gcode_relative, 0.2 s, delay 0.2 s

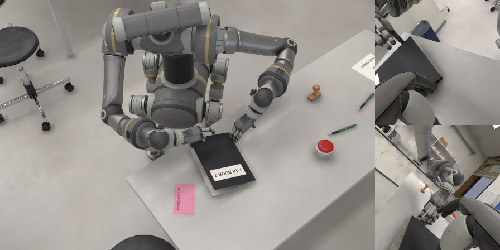R 574 191 80, -25 45 -86, -43 74 51, 81, tips 13 -15 102, 20 89 104, 5 90 105, -9 33 56, -18 33 50. L 475 350 22, -9 15 -98, -50 85 17, 81, tips 13 10 103, 18 -89 104, 3 -87 106, -10 -89 102, -24 -88 86. Camera 1527 326 1405, -60 -12 -79, -15 99 -4

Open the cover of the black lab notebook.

T1 G91 G1 X-3.2 Y5.1 Z11.0 A1.7 B1.3 C0.2 S78.4
T2 G91 G1 X26.6 Y-2.7 Z29.1 A1.5 B0.6 C0.0 S80.6
T2 M100 (middle) -0.1 2.0 0.0
T2 M100 (ring) 0.0 1.8 0.3
